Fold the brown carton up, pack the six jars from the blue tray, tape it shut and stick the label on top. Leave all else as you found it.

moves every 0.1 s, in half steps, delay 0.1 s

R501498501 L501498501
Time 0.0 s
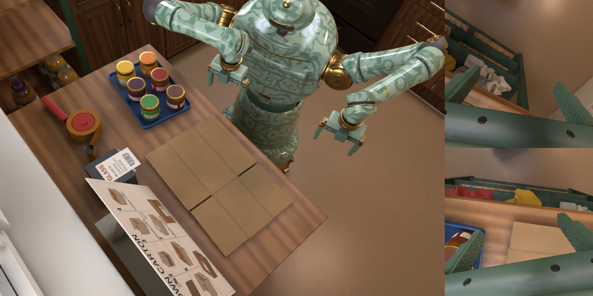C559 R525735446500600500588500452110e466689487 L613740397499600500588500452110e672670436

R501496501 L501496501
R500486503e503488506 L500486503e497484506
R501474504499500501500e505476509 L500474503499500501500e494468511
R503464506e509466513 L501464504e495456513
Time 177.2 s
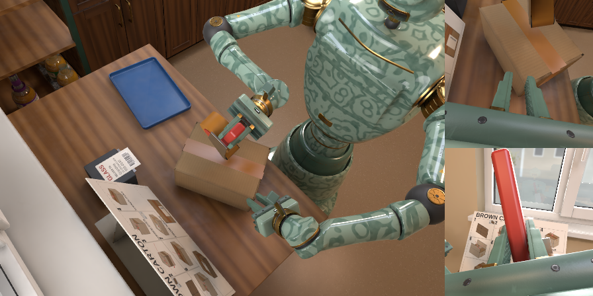C559 R511680362433494426431470566022e514688467 L540723341461564566586500551020e632677322

R371516567511544476500e493496531 L503498503501496499480
R377520577511544476500e495498532 L507488510503478489500
R383524585509544475500e495500532 L512480522505456479500
R392526596507544472500e495502532 L516476526506446475500
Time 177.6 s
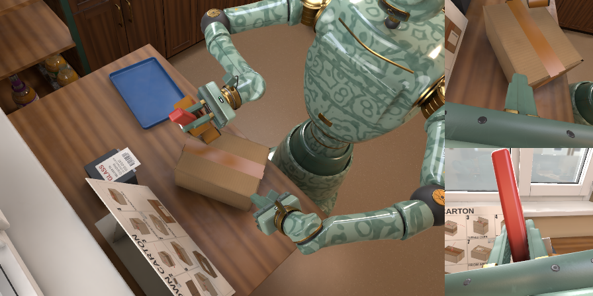C559 R484684377414512451449476583022e512688474 L541721343456567560576493564000e637675320

R405526595505542473500 L518476527508444473500
R441518563505528482500 L516476526507442472500
L518476525508442471500
R498500504501504499500 L520476525508442471500
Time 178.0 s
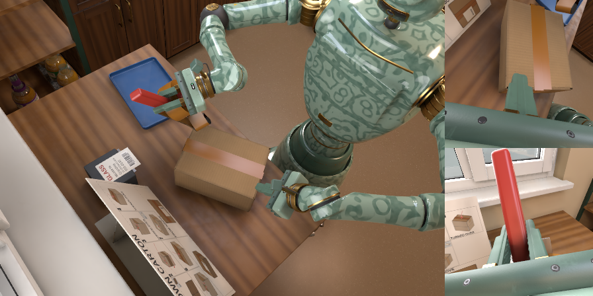C559 R471688390408525468463481591022e512688479 L544717348448573545546479586000e644667318

L522478526508444471500e502420514
R501498501501500499500 L520478528507444472500
L520478528507442472500
L522478526507442472500
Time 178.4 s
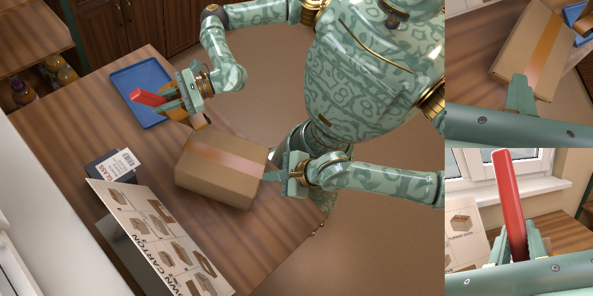C559 R471688390408525469464481591022e512688478 L548712353449583524496470595000e644647322

R503498500501500499500 L522478526508442471500
L522478526508442471500
L522480526507446472500
R501498501501500499500 L515488516503466483500
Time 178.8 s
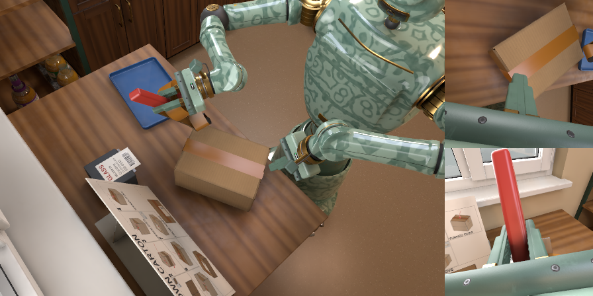C559 R471688390408525469464481591022e512688478 L553707358459591509452470583000e640634330

hold
L503498500
hold
hold
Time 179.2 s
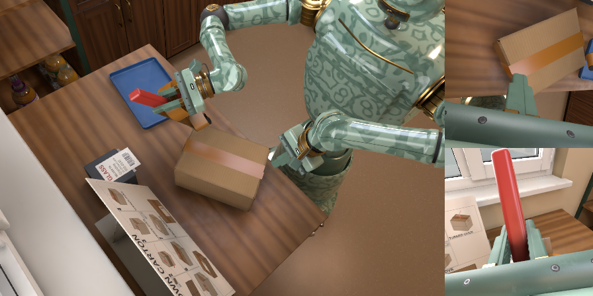C559 R471688390408526469464481591022e512688478 L553707359461592508447471580000e639632331

hold
B500499501
B500494506
B499487512
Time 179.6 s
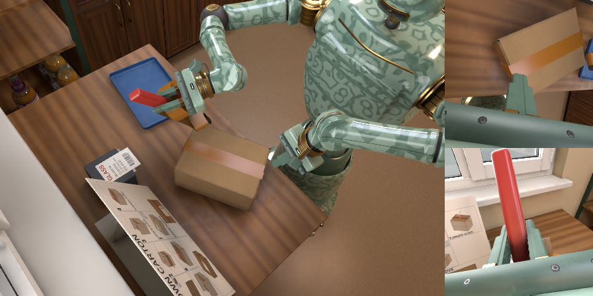C559 R471688390409526468463481591022e511688478 L554707359461592507447471579000e640632332

B499479518
L501498504499500499500 B499472523
L500500503 B499466529
B498461535
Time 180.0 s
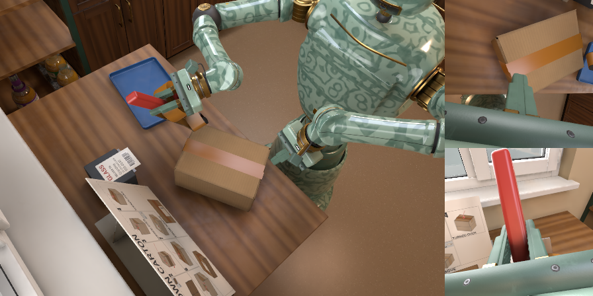C559 R469688388410526464458481589022e505688478 L553707362461592505442472577000e640632338

B498455540
B499450543
B499446546
B499443549
